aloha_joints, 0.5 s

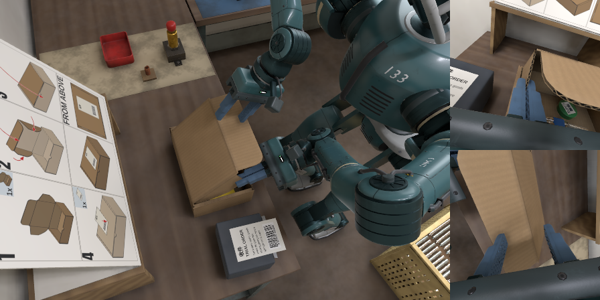R joints 138 15 -117 113 -81 63 3, 441 -22 966, 50 -1 -87, 87 -2 50, 55. L joints 112 18 -135 136 -163 96 139, 460 102 877, 96 1 -29, 2 -100 3, 2. Torso joints 263. Base. Camera 622 376 1591, -19 -44 -88, -94 33 4
[1.963, 0.311, -2.362, 2.370, -2.850, 1.678, 2.420, 0.02, 2.404, 0.254, -2.047, 1.966, -1.419, 1.106, 0.056, 0.50, 0.263, 0.000, 0.000, 0.000]

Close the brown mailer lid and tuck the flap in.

[1.960, 0.306, -2.367, 2.369, -2.856, 1.688, 2.422, 0.20, 2.404, 0.255, -2.049, 1.968, -1.421, 1.105, 0.059, 0.50, 0.263, 0.000, 0.000, 0.000]
